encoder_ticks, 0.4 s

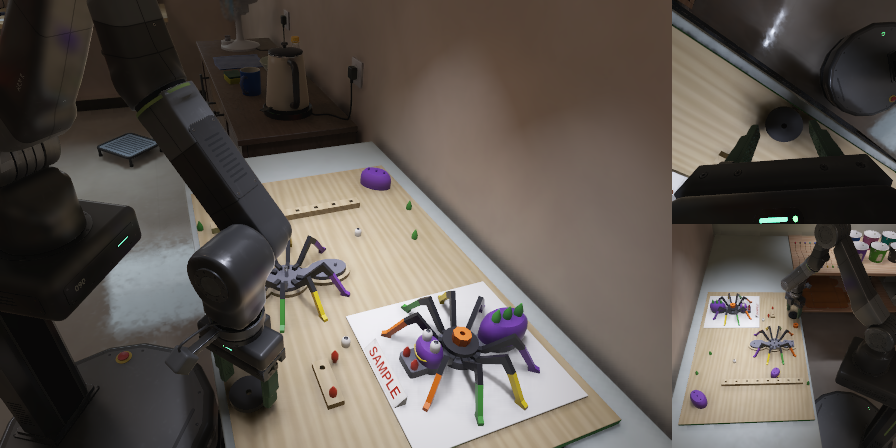R joints 15 53 89 0 37 -85, 523 -189 839, 0 0 -100, -94 35 0, 70. Torso joints 503. Base. Camera 708 -548 1399, -14 81 -57, 98 19 2
2216,2656,3063,2051,2473,1084,70,503,0,0,2048

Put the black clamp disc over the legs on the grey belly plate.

2215,2673,3062,2052,2457,1084,30,503,0,0,2048
